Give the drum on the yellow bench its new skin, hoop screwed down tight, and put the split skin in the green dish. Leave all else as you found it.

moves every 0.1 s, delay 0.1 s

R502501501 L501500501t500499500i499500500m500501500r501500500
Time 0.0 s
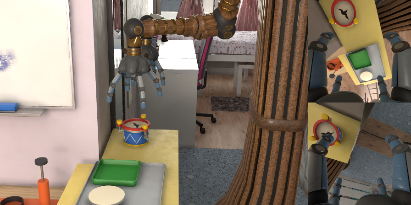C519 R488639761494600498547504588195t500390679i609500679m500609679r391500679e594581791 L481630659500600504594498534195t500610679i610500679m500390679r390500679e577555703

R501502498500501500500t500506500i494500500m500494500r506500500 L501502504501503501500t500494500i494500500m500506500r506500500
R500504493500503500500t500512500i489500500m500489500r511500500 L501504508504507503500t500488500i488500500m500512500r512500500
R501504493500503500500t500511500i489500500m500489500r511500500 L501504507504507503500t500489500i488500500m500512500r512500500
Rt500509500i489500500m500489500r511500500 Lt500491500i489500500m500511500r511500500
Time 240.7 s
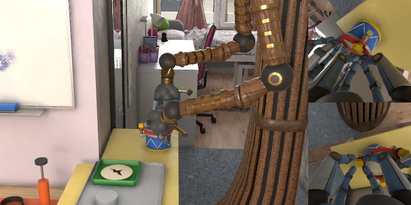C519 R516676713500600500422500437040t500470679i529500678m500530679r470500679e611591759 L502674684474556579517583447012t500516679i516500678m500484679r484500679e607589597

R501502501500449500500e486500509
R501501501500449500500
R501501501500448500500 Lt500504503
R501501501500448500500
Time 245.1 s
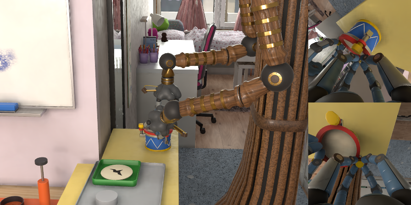C519 R516676713500600499565500576023t500479677i521500677m500522677r479500677e617592739 L502675684474556579517583447012t500516679i516500678m500484679r484500679e607589597

R501501501500450500500t500498499i502500499m500502499r498500499
R501501501500450500500t500497499i503500499m501504499r497501499 Lt500504503
R500501501500451500500
R501501501500451500500t500496501i503500501m500504501r496500501
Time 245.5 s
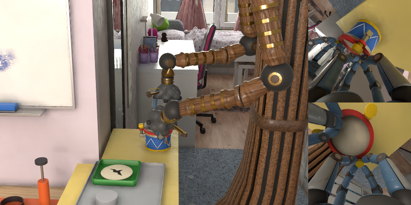C519 R516676713500600500496500600028t500476676i524500676m500524676r477500676e616592745 L502675684474556578517583446012t500515679i516500678m500484679r484500679e607589597

R501501500500451500500t500496502i504500502m500504502r496500502
R501501501500451500500i504500502r496500502
R501501501500450500500t500497502i503500502m500503502r497500502e488501509 Lt500505502
R501502501500450499500i502500501r498500501
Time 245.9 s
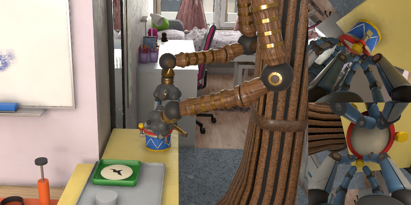C519 R516676713500600500428500570036t500472678i528500678m500528678r472500678e615592749 L502675684474556578517583447012t500515679i516500678m500484679r484500679e607589597

R500502501500451499500r498500501 Lt500505501
R500501501499451500500
R501501501499451500500
R501501501500450500500e488501509
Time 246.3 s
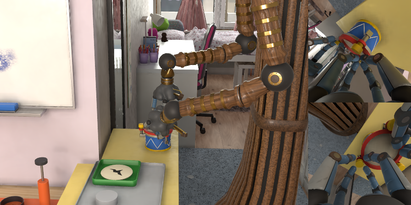C519 R516676713500600500400500501039t500470679i529500679m500529679r471500679e613592754 L502675684474556579517583447012t500516678i516500678m500484679r484500679e607589597

R501501500500449500500
R501501500500449500500
R501501501500449500500
R501501501500448500500
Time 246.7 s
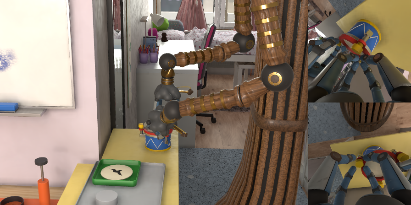C519 R516676713500600501428501430039t500470679i529500679m500529679r470500679e610591759 L502675684474556579517583447012t500516678i516500678m500484679r484500679e607589597

R501501501500448500500e486500510
R501501501500449500500
R501501501500449500500
R501502501499448500500 Lt500504503
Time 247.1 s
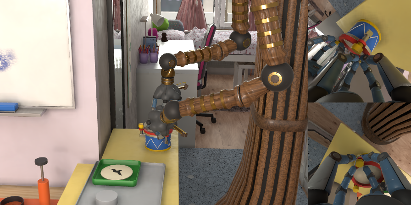C519 R516676713500600501499501400039t500470679i529500679m500529679r470500679e607590766 L502675684474556579517583447012t500516678i516500678m500484679r484500679e607589597

R501502501499448500500e483499511
R501501501500448500500
R501501501500447501500
R501501502500447501500t500506500i495500500m500494500r506500500
